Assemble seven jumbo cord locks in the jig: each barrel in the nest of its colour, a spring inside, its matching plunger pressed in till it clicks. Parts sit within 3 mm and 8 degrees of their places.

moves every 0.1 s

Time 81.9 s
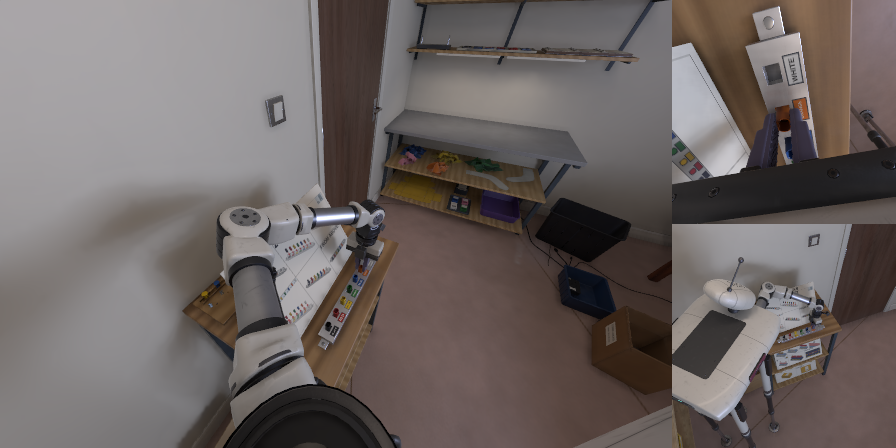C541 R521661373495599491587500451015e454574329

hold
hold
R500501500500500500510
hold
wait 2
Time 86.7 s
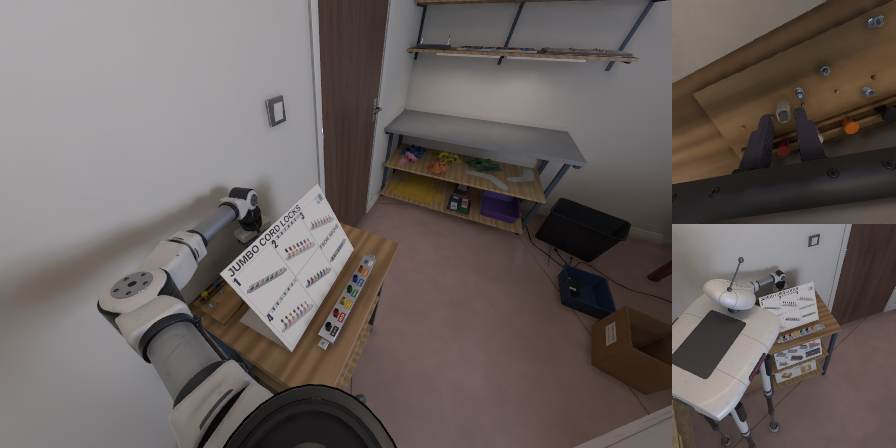C541 R432655388502600499437501422025e420584300

hold
hold
R500501501500495500500
R500503501500491501500
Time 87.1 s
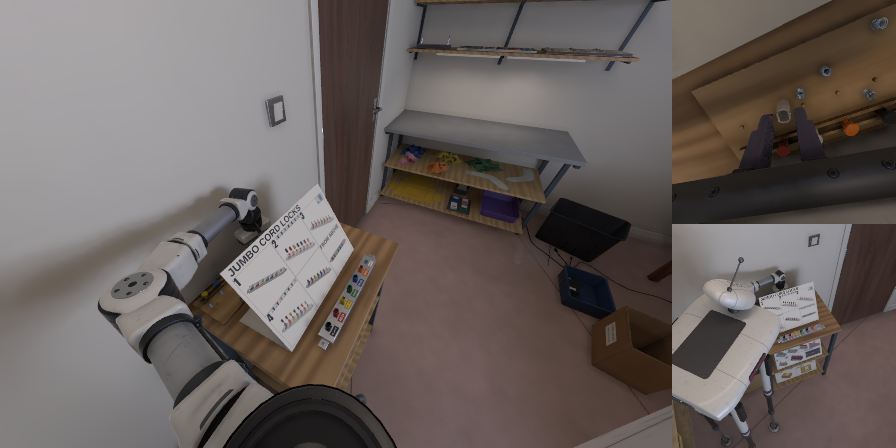C541 R432655388502600500441501420025e420584300

R500505501500489501500
R500506501500490500500
R500509501500494500500
R500511500
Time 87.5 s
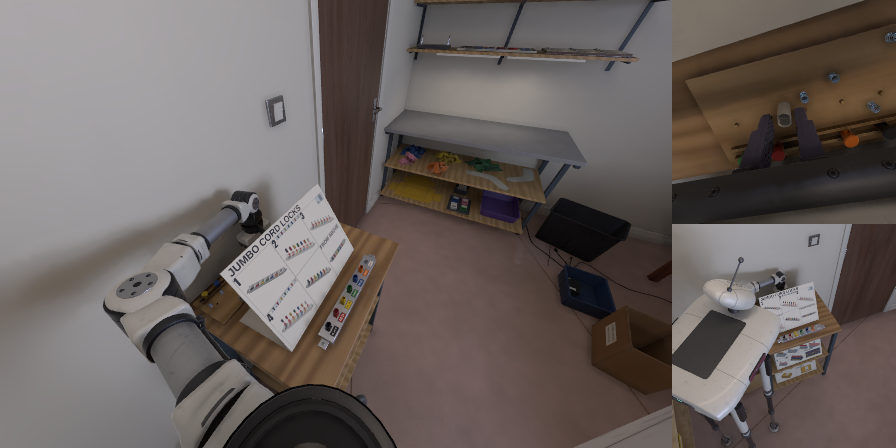C541 R432658389501600500450500413025e421585301

R500509500
R500505500
R500502500
hold
R500500500500500500475
hold
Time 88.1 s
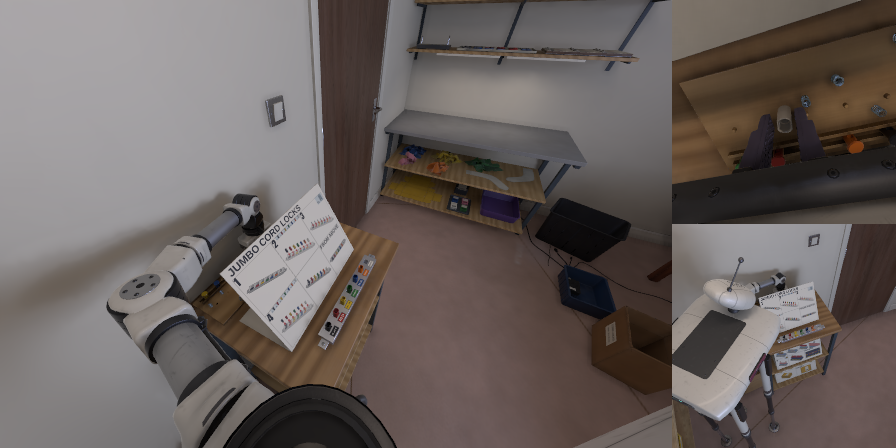C541 R432660389501600500450500413025e421587301

hold
hold
hold
hold
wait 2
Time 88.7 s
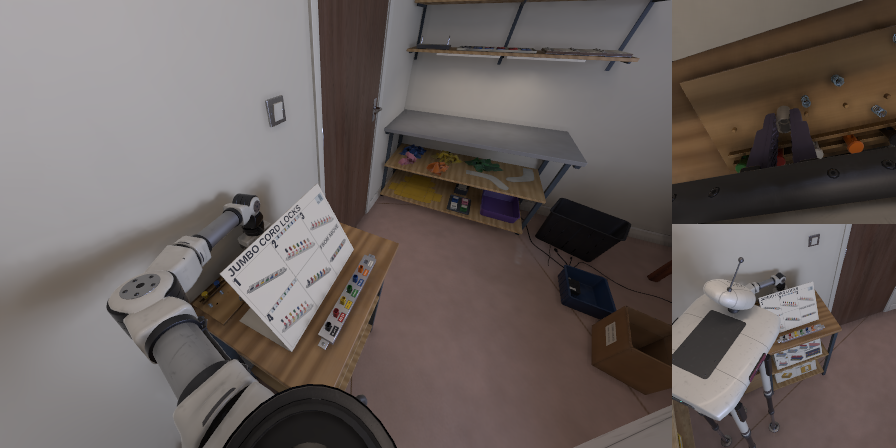C541 R432660389501600500450500413015e421586301

R499489500
R499477500
R500464501
R500456501
